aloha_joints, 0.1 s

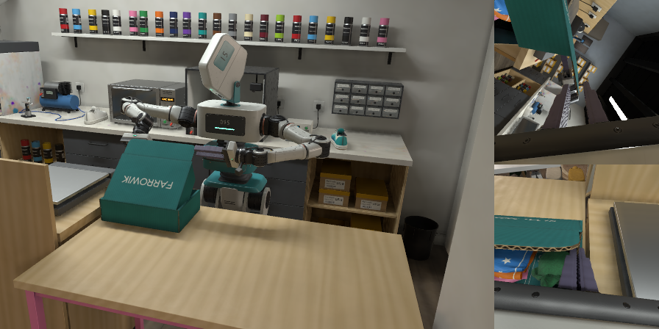R joints 129 79 -126 131 -125 57 66, 524 -318 176, 77 3 -64, -2 -100 -7, 2. L joints 82 52 -87 101 -2 38 36, 476 1 273, 4 -100 0, 64 3 77, 25. Torso joints 329. Base. Camera 1939 621 747, -91 -26 -32, -28 96 4
[1.435, 0.908, -1.519, 1.768, -0.044, 0.672, 0.636, 0.20, 2.249, 1.370, -2.191, 2.280, -2.184, 0.992, 1.160, 0.02, 0.329, 0.000, 0.000, 0.000]

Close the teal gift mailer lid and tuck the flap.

[1.428, 0.886, -1.506, 1.781, -0.067, 0.637, 0.666, 0.18, 2.244, 1.370, -2.194, 2.279, -2.189, 0.987, 1.164, 0.04, 0.331, 0.000, 0.000, 0.000]
